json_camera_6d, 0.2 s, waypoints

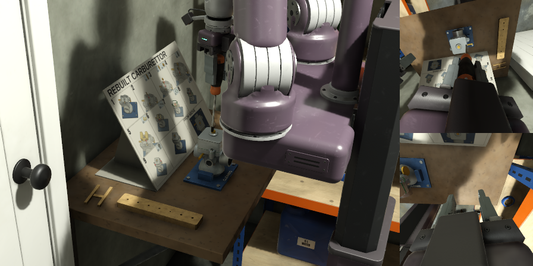R 120 -130 1658, -3 88 47, 18 -46 87, 50. L 41 -139 1381, -3 88 47, -69 33 -65, 33. Base. Camera 852, 3 -88 -48
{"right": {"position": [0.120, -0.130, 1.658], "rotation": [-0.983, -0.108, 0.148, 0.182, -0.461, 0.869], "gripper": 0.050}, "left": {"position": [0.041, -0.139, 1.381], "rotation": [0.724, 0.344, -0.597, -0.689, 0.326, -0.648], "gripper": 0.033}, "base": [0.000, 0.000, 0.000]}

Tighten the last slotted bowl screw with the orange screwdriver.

{"right": {"position": [0.120, -0.130, 1.659], "rotation": [-0.984, -0.106, 0.142, 0.175, -0.464, 0.868], "gripper": 0.050}, "left": {"position": [0.042, -0.148, 1.394], "rotation": [0.936, 0.194, -0.295, -0.351, 0.433, -0.830], "gripper": 0.023}, "base": [0.000, 0.000, 0.000]}
